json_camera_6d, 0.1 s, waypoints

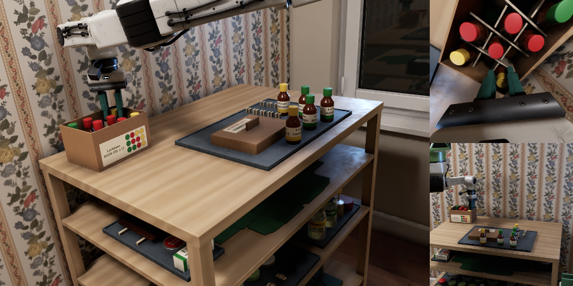R -282 -82 1096, 7 92 38, -99 12 -10, 28. Base. Camera 412, -8 -92 -38
{"arm": {"position": [-0.282, -0.082, 1.096], "rotation": [0.135, 0.368, -0.920, -0.988, 0.118, -0.098], "gripper": 0.028}, "base": [0.000, 0.000, 0.000]}

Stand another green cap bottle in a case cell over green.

{"arm": {"position": [-0.276, -0.129, 1.077], "rotation": [0.135, 0.369, -0.919, -0.988, 0.126, -0.094], "gripper": 0.028}, "base": [0.000, 0.000, 0.000]}
